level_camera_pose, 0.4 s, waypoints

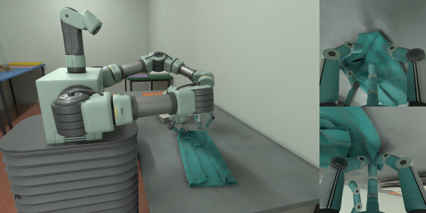R 130 449 921, 28 91 31, -50 -14 85, 3, tips 0 -11 143, 9 5 143, -8 4 143. L 232 416 933, 0 100 0, 100 0 2, 40, tips 0 28 147, 25 -14 147, -24 -14 147. Base. Camera 473, 1 32 95, 100 -2 0
R533612480528591531450486585003t500500500i500500500m500500500 L558604483500600500600500502040t500500500i500500500m500500500 B500500500

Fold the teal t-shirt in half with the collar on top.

R533612480528591531450486585012t500517490i476487482m523487482 L558604482500600500600500502040
